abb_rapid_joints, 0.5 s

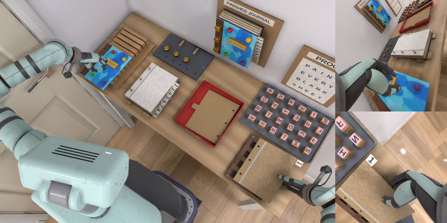R joints 89 97 -117 96 -58 59 -114, 409 -400 46, 7 89 -46, -4 -46 -89, 21, tips 13 23 104, 20 56 105, 5 56 106. L joints -15 96 15 110 123 -54 -9, 414 422 120, -1 0 -100, -83 55 1, 21, tips 13 -23 104, 20 -56 105, 5 -56 105. Torso joints 242. Base. Camera 163 -223 1029, 24 29 -92, 54 -83 -12
T_ROB_R: MoveAbsJ [89.5,97.2,-117.0,96.5,-58.3,59.2,-113.9], vmax, fine, tool0;
T_ROB_R: g_MoveTo 20.7;
T_ROB_R: Set_thumb [12.9,22.7,104.0];
T_ROB_R: Set_index [20.2,56.0,105.3];
T_ROB_R: Set_middle [5.3,56.0,105.5];
T_ROB_L: MoveAbsJ [-15.4,96.4,14.7,109.5,122.6,-53.7,-9.3], vmax, fine, tool0;
T_ROB_L: g_MoveTo 20.7;
T_ROB_L: Set_thumb [12.8,-22.7,104.1];
T_ROB_L: Set_index [20.2,-56.0,104.7];
T_ROB_L: Set_middle [5.4,-55.9,104.7];
Set_torso [242.3];
Set_base [0.0,0.0,0.0];

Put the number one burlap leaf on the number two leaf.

T_ROB_R: MoveAbsJ [78.9,94.7,-112.3,86.1,-37.5,69.9,-139.1], vmax, fine, tool0;
T_ROB_R: g_MoveTo 14.0;
T_ROB_R: Set_thumb [12.9,25.7,105.0];
T_ROB_R: Set_index [20.2,51.0,105.3];
T_ROB_R: Set_middle [5.3,50.1,105.5];
T_ROB_L: g_MoveTo 20.8;
T_ROB_L: Set_thumb [12.9,-22.3,103.9];
T_ROB_L: Set_index [20.2,-56.3,105.0];
T_ROB_L: Set_middle [5.3,-56.9,104.6];
